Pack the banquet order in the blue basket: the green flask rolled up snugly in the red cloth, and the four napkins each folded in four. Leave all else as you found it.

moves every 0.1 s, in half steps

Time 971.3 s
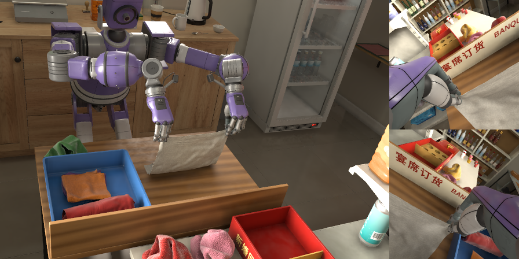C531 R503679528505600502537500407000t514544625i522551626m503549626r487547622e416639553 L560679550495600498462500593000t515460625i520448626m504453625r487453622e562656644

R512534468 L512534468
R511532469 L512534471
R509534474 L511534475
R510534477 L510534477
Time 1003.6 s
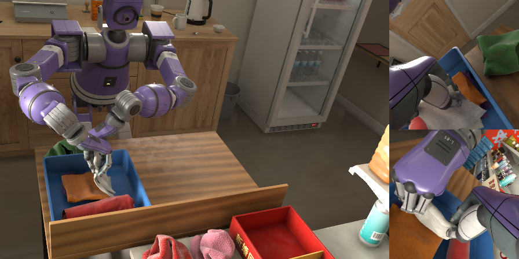C531 R455700502506600493593496538000t514534625i520550625m505549626r487547622e387655551 L449707526507599491593496538000t514463626i520448626m502449627r488453622e515667593

R472514489501500496500 L475510492501500496500
R477514490 L481512491
R477518490501500496500 L482512493501500496500e477490490
R479520490501500496500 L482514493501500496500e478486492
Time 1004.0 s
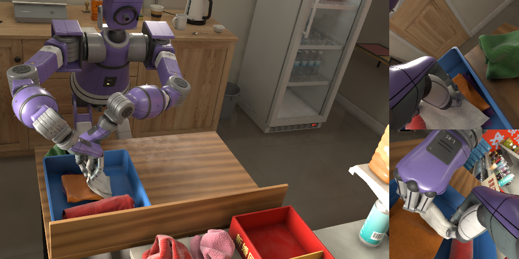C531 R450703500509599494592494538000t514534625i520550625m505549626r487547622e385658551 L445709524510599492592494538000t514463626i520448626m502449627r488452622e509667591

R481520491501500496500 L482514493501500496500e478486492
R482520493501500496500 L484518494503500497500e478488492
R482522493503500497500 L488516495501500496500e480492493
R484520494503500497500 L488514495501500496500e481492494
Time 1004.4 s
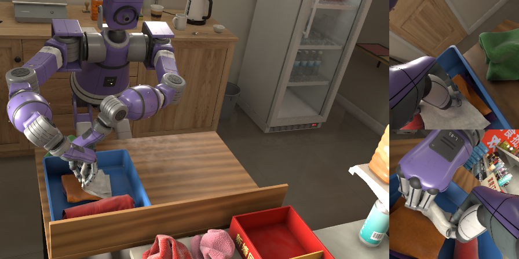C531 R447707499512599495592491537000t514534625i520550625m505549626r487547622e384660552 L442712523513599494592491538000t514463626i520448626m502449627r488452622e505664590

R485520495501500496500 L490516496e484492494
R485522495 L491516498501500498500
R488520495500500497500 L491512498500500497500
R490522496503500497500 L491514498501500496500
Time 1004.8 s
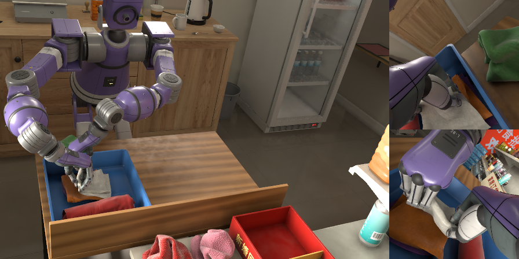C531 R444711498515599496592488537000t514534625i520550625m505549626r487547622e383663552 L440715522515599495592488537000t514463626i520448626m502449627r488452622e502664589

R488520495 L493512496
R490518494501500498500 L493512496501500498500
R491518495 L494510498
R493518496 L494508498
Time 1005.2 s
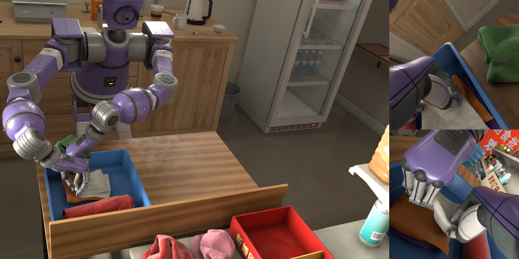C531 R442715497516599497592486537000t514534625i520550625m505549626r487547622e384665552 L438718522517598495592486537000t514463626i520448626m502449627r488452622e498664588

R493516496 L494508498
R493514496 L494508498
R494510498
hold
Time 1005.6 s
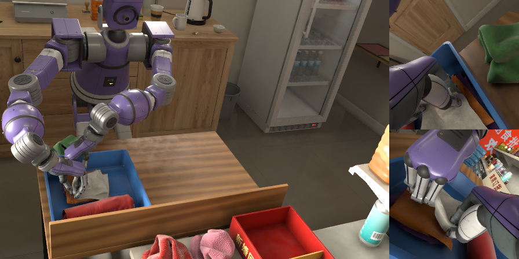C531 R440718496516599497592486537000t514534625i520550625m505549626r487547622e385666552 L437719521517599495592486537000t514463626i520448626m502449627r487451622e497665588

hold
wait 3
Lt503479492i500509496m502507496r500501499
Lt502491496i500500499m501498498r499493500
Lt501505499i500488500m501487500r500482501
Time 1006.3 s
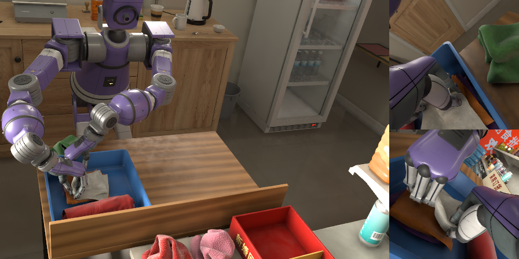C531 R440718496516599497592486537000t514534625i520550625m505549626r487547622e385666552 L437719521517599495592486537001t514462625i521446626m503445627r487446623e497665588

Lt501512499i500484500m501487499r500480501
Lt500515500i500485500m501487499r501488499
Lt500509500i500493500m500494499
Lt500503500
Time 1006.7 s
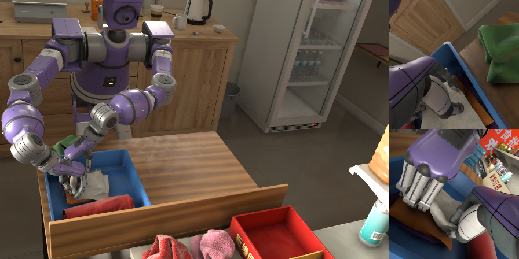C531 R440718496516599497592486537000t514534625i520550625m504549626r487547622e385666552 L437719521517598495592486537029t515475624i521431625m504432626r488431622e497665588

hold
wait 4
L497500500
L494500498499500502500
L493500496499500504500
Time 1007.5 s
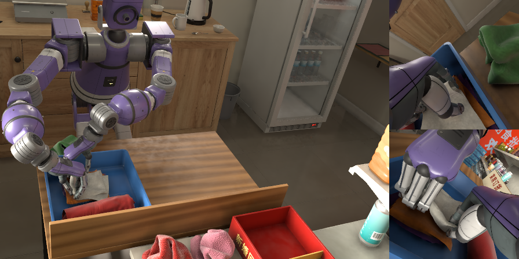C531 R440718496516599497592486537000t514534625i520550625m504549626r487547622e385666552 L437719521516599495592487537029t515475624i521431625m504432626r488431622e497665588

L491498498499500504500
L490498496499500504500
L488498495497500503500
L487498494499500504500
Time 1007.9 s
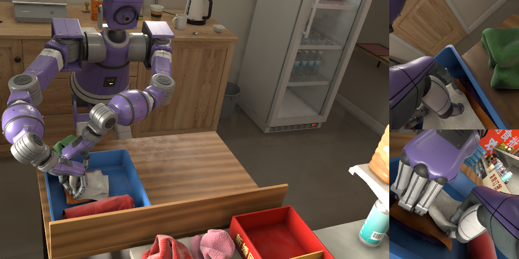C531 R440718496516599497592486537000t514534625i520550625m504549626r487547622e385666552 L434719520513599494592490537029t515475624i521431625m504432626r488431622e496666588

L484494494499500504500
L484492494499500504500
L484490494497500503500
L482486493497500503500
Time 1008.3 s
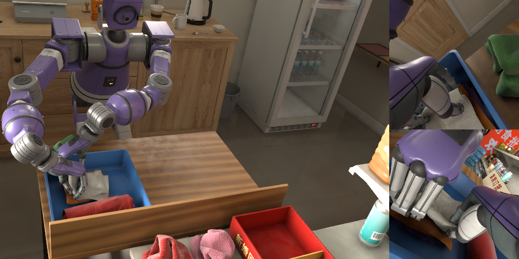C531 R440718496516599497592486537000t514534625i520550625m504549626r487547622e385666552 L431717519510599493592493537029t515475624i521431625m504432626r488431622e493666588

L482484493497500503500
L487480494499500504500
L490476494499500504500
L490470496499500504500e500482500
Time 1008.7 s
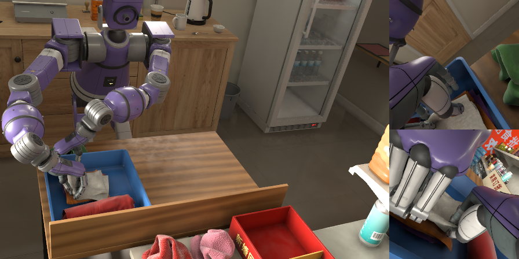C531 R440718496516599497592486537000t514534625i520550625m504549626r487547622e385666552 L428713517507599492593496538029t515475624i521431625m504432626r488431622e491664588

L493464499498500506500e508472497
L502460501e517468499
L509456502497500503500e523468498
L510464504497500503500e523478498
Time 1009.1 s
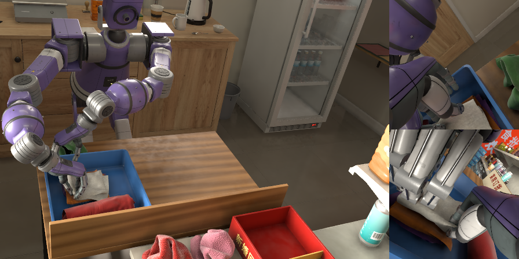C531 R440718496516599497592486537000t514534625i520550625m504549626r487547622e385666552 L428704518505599490593499538029t515475624i521431625m504432626r488431622e494658587

L506480502e513492501
hold
hold
hold
Rt502520494i500490496m500494497r500502500
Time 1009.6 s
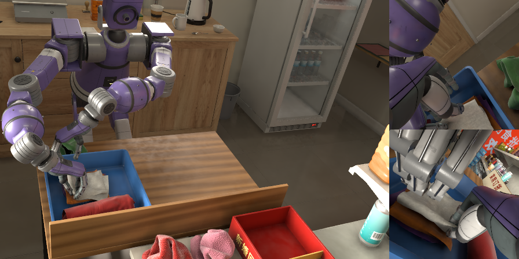C531 R440718496516599497592486537000t514534625i520550625m504549626r487547622e385666552 L429703518504599490593500537029t515475624i521431625m504432626r488431622e495657587

Rt502511497i500499499m499502499r500508501
Rt501500499i500512501m499512500r499517502
Rt500494500i499515501m500513500r500512500
Rt500491500i500514499m501512499r501508499
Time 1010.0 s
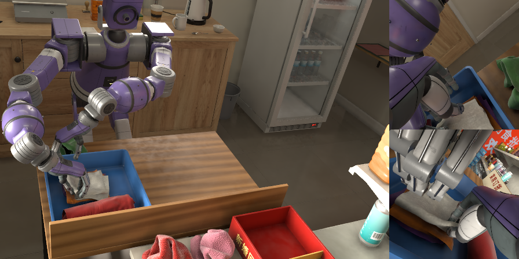C531 R440718496516599497592486537004t515537624i521556626m503556626r487559623e385666552 L429703518504599490593500537029t515475624i521431625m504432626r488431622e495657587

Rt500494500i500506499m501506499r501504499
Ri500501499
Ri500499500r500502500
Rm500499500
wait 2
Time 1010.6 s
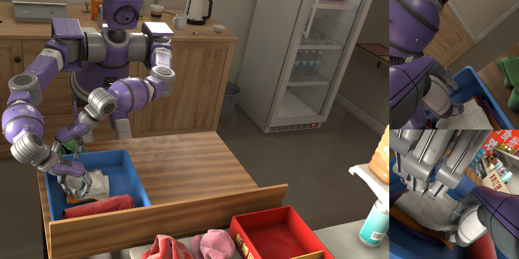C531 R440718496516599497592486537020t515529624i521564625m504564625r488565622e385666552 L429703518504599490593500537029t515475624i521431625m504432626r488431622e495657587

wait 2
R498500499
R496498499
R496496499
R496494499
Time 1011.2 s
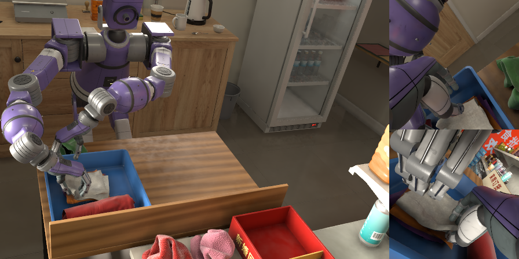C531 R439718496516599497592486537020t515529624i521564625m504564625r488565622e385666552 L429703518504599490593500537029t515475624i521431625m504432626r488431622e495657587

R497492497
R495490496
R497486497
R498480499
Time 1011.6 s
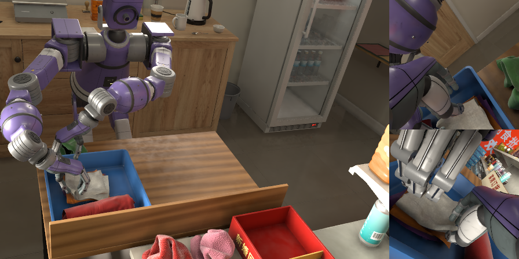C531 R439715495516599497592486537020t515529624i521564625m504564625r488565622e385665552 L429703518504599490593500538029t515475624i521431625m504432626r488431622e495657587

R501472498
R508464499
R513454501
R519448503e500470497
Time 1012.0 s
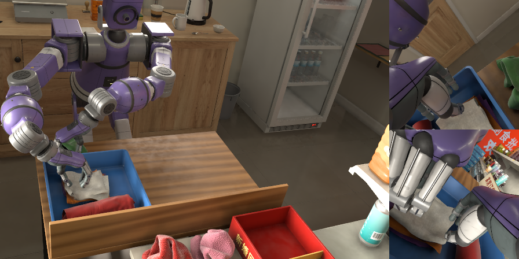C531 R440707495516599497592486537020t515529624i521564625m504564625r488565622e385662551 L429703518504599490593500538029t515475624i521431625m504432626r488431622e495657587

R520444504
R519452503
R511472502
hold
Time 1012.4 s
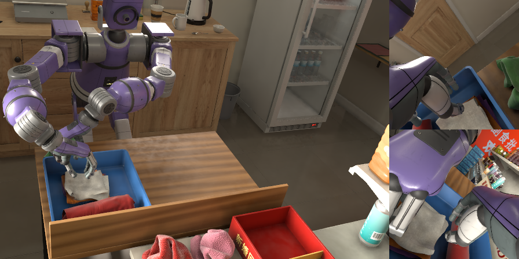C531 R444699496516599497592486537020t515529624i521564625m504564625r488565622e386657551 L429703518504599490593500537029t515475624i521431625m504432626r488431622e495657587

hold
hold
R500488500500502500500t500494500i500506500m500506500r500506500 L529478512502494501500t500504500i500495500m500495500r500495500
R499476502500502503500t500493500i500507500m500508500r500508500 L558456524504488501500t500506500i500494500m500494500r500494500
R500468503499504504500i500506500 L576444531506486502500t500505500
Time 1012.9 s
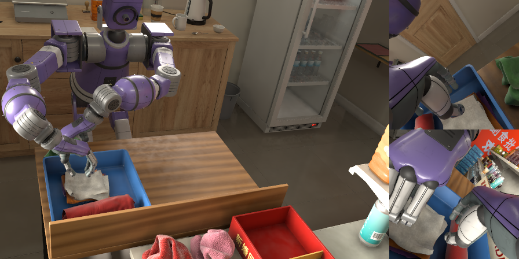C531 R443697496515599497592487536029t515524624i521569625m504569625r488570622e385656551 L434698520504599491591500541036t515478624i521427626m504428626r488427622e503655588

R500472506 L573450535507488504500e581472523
R498474506500504503500 L575458533507486504500e580476527
R498478506502504504500 L576464534509484505500e580480535
R496480507502506504500 L578470536512478510500
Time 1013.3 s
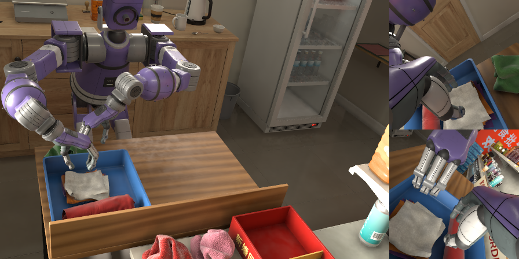C531 R443692497513599497593489534034t515522624i521572625m504572625r488573622e383653551 L448690526502600495587500549040t515481624i521425626m504426626r488425622e520650594

R495482512502506504500 L580474535515474513500
R490486518502506504500 L583482538518472516500
R487484521500508503500 L585480539518472519500
R485484524500508503500 L587482541518472519500e571502556
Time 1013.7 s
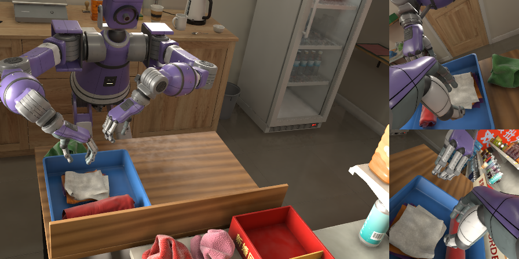C531 R441688500510599497595492529034t515522624i521572625m504572625r488573622e377651553 L466685535490599506575503566040t515481624i521425626m504426626r488425622e536651604

R485486527502508501500 L587482541518472516500e565498559
R484488528503506503500 L585484539518474516500e560500562
R481492528502506504500 L585484539517474517500
R481494528502508504500 L583486538517472517500
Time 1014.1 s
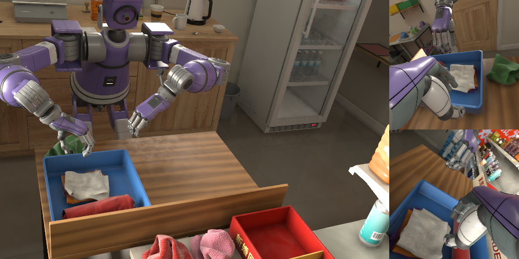C531 R438686506507600497597494524034t515522624i521572625m504572625r488573622e369651556 L484681544476596515560502580040t515481624i521425626m504426626r488425622e549651617

R482496530500508503500 L580486535517472517500
R481498531502510501500 L580486535516474522500
R480500533503510503500e459494523 L577486533510476525500e537512567
R478500534503510503500 L577488533509476526500e535512575
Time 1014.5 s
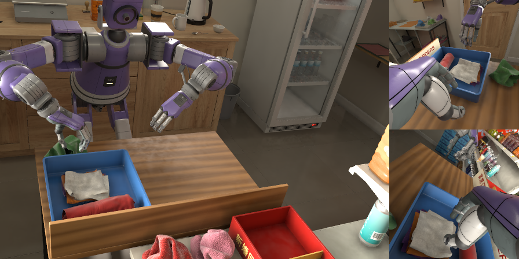C531 R433685512505600498598495517034t515522624i521572625m504572625r488573622e360650560 L499678552459589518543502590040t515481624i521425626m504426626r488425622e558654631

R479498537502510504500 L575488533508476528500e529512570
R477500538502512504500 L575486533508476528500
R476502540503512503500 L573490532509476526500
R475500541502510501500 L572488530509476526500
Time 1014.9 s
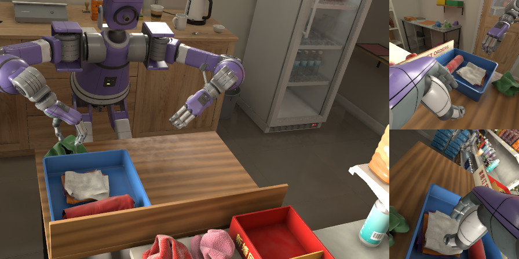C531 R429685520502600499600498509034t515522624i521572625m504572625r488573622e352650565 L514675558440579514526503596040t515481624i521425626m504426626r488425622e563657645

R473500543503510503500 L569492531509476526500
R475500544503510503500 L567492529508476528500
R476500546502512504500 L564492527506476527500
R476502546502512501500 L561492527506476527500
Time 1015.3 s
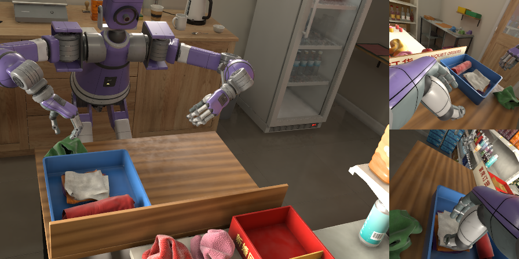C531 R424685530500600500600500501034t515522624i521572625m504572625r488573622e343650572 L527672564424565506508501600040t515481624i521425626m504426626r488425622e565659658

R475504547502512501500 L557492526503476527500e502500555
R472512550500512500500 L557496526499474528500e501498557
R474516554500514500500 L556496524498474527500e498500557
R474522554500514500500 L550498525498476527500e497500553
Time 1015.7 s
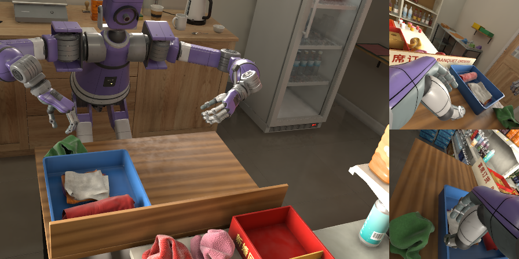C531 R418687540500600499600500492034t515522624i521572625m504572625r488573622e335651582 L539670569413548491490501599040t515481624i521425626m504426626r488425622e565659669

R475520550502512501500 L544496522497478524500e496494547
R484514534503508500500 L528498514500484516500
L510500504
R500502500500500500500
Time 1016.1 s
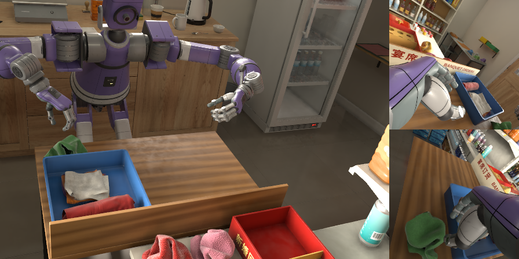C531 R415690547500600500599500486034t515522624i521572625m504572625r488573622e330652589 L545669571409538481479500598040t515481624i521425626m504426626r488425622e565658676

hold
R500500500
hold
hold
L498498499
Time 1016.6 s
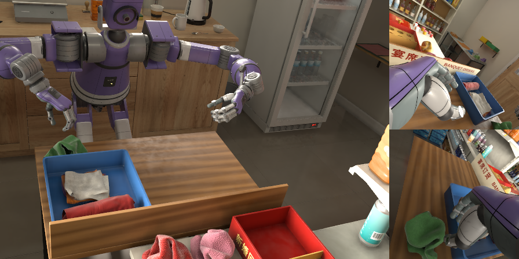C531 R415690547500600500599500486034t515522624i521572625m504572625r488573622e330652589 L545670571410538481479499598040t515481624i521425626m504426626r488425622e565658676

L497498500499500502500
hold
hold
hold
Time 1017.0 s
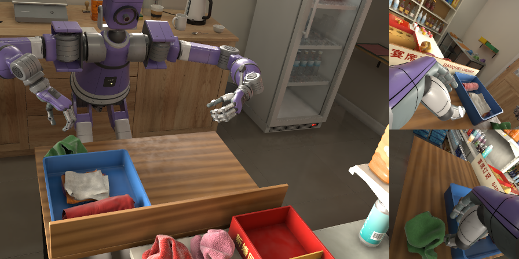C531 R415690547500600500599500486034t515522624i521572625m504572625r488573622e330652589 L545669571409537481479500598040t515481624i521425626m504426626r488425622e565658676

R478504494498502490500t500505500i500496500m500495500r500494500
R458508487496504480500
R447514485495506475500i500496500r500495500
R454518489495504475500t500501500i500499500m499500500
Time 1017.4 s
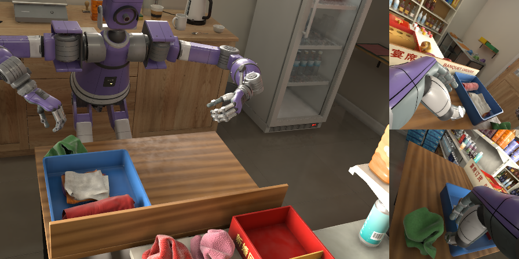C531 R407692545513599497598486484025t515527624i521567625m504567625r488567622e326653597 L544669571409537481479500598040t515481624i521425626m504426626r488425622e565658676

R458522490493506475500t500506499i500497500m500499500r500499500
R467524492494506476500t500499500i500500501m499500500
R470530495494506479500t500505499i500496499m500498499
R474538496494506482500t500499501i500499500m500498500e491514535 Le500498500
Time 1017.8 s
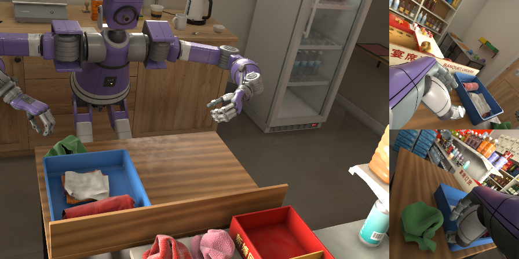C531 R401698543529595492593470481020t515530624i521565625m504566625r488566622e322654608 L545669571409537481479500598040t515481624i521425626m504426626r488425622e565658676

R479544497493506483500t500503500i500496499m500499500
R482548500493506483500t501509498i500494499m500498500
R483550501493506483500t500499500i500501500m500500501
R486548501493506483500
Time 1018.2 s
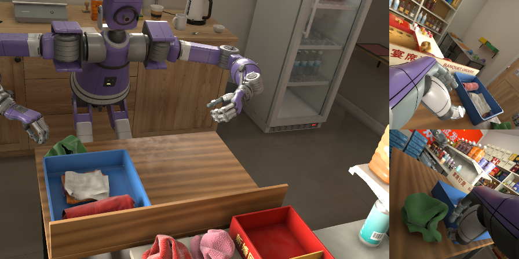C531 R398707543540591486588458478016t515533623i521563625m504565625r488566622e321657614 L545669571409537481479500598040t515481624i521425626m504426626r488425622e565658676

R492540501495506488500m500501500
R497534500497504492500
R500528500
R503526500498500499500
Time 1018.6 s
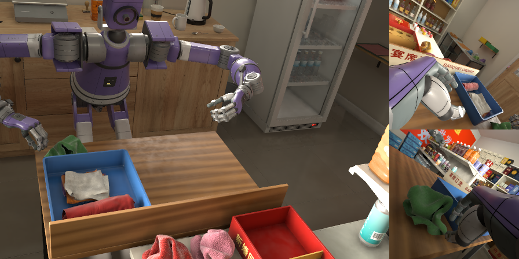C531 R397714543544588483585453477021t515529624i521565625m504566625r488566622e321659615 L545669571409537481479500598040t515481624i521425626m504426626r488425622e565658676

R506524500
R508522499
R511520499
R513518501
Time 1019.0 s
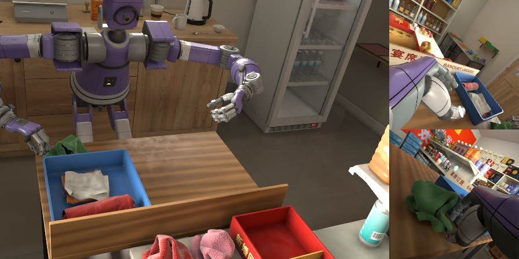C531 R399719543544588483585453477021t515529624i521565625m504566625r488566622e322660612 L545669571409537481479500598040t515481624i521425626m504426626r488425622e565658676

R516516500
R518516500
R521512500
R523508498
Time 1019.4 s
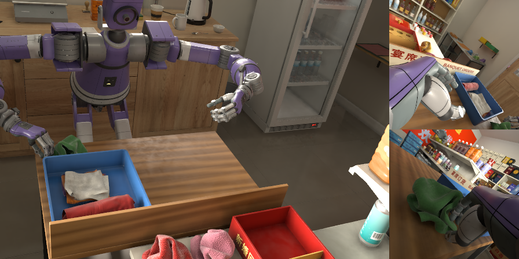C531 R402721543544588483585453477021t515529624i521565625m504566625r488566622e323660609 L545669571409537481479500598040t515481624i521425626m504426626r488425622e565658676

R516504500
hold
hold
hold
Rt500505500i500496500m500496500r500494500
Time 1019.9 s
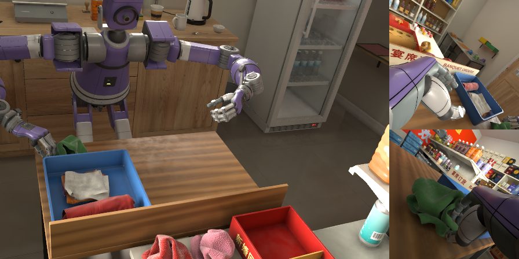C531 R404722543544588483585453477021t515529624i521565625m504566625r488566622e323660608 L545669571409537481479500598040t515481624i521425626m504426626r488425622e565658676

R501500498
Ri500496500m500495500r500494500
Rt500504500i500496500m500495500r500494500
Ri500496500m500495500r500494500
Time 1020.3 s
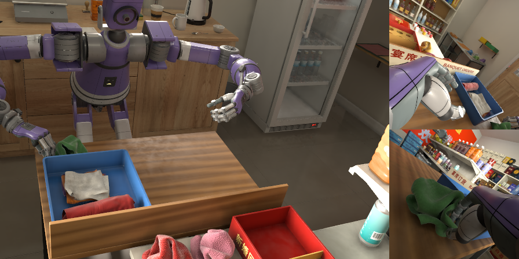C531 R405722542544588483585453477009t515535624i521560625m504559625r488557622e323660607 L545669571409537481479500598040t515481624i521425626m504426626r488425622e565658676

Rt500503500i500495500m500495500r500494500
Rt500504500i500495500m500495500r500494500
Ri500495500m500495500r500494500
Rt500504500i500495500m500495500r500494499
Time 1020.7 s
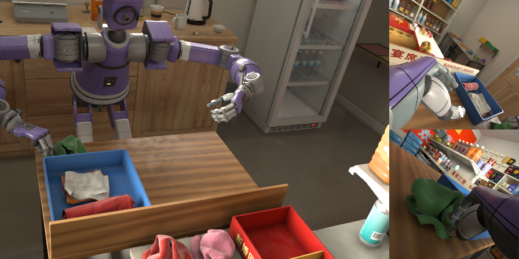C531 R405722542544588483585453477000t515538624i521554626m504553625r487550622e323660607 L545669571409537481479500598040t515481624i521425626m504426626r488425622e565658676

Rt500504500i500495500m500495500
Rt500505500i500494499m500494500
Rt500507499i500493498
Rt500507498i499495498m501497498
Rt501514495i499492497m501495497
Rt502521492i498488495m501494496
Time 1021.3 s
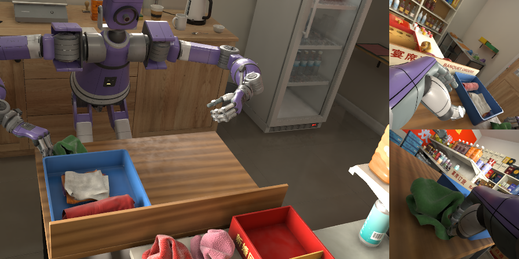C531 R405722542544588483585453477000t515538625i521552626m504550626r487547621e323660607 L545669571409537481479500598040t515481624i521425626m504426626r488425622e565658676

Rt502522492i499486495m501493497
Rt502522492
R501500498
R503500500i496488495m500492496
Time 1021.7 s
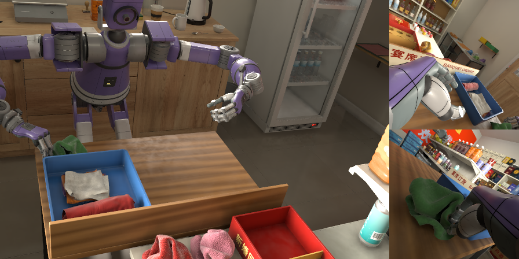C531 R405722542544588483585453477000t515539625i524550626m505551627r487547621e323660607 L545669571409537481479500598040t515481624i521425626m504426626r488425622e565658676

R503500500
R503500500
hold
hold
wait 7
